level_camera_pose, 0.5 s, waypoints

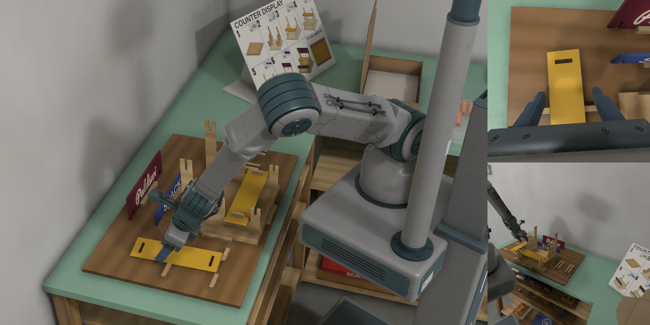R -182 1122 1144, -42 88 23, 25 -14 96, 72. Base. Camera 1170, 0 61 80, 100 -1 0
R455780536458588523525486596072 B500500500

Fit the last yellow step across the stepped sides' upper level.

R455785535457588522525488596066
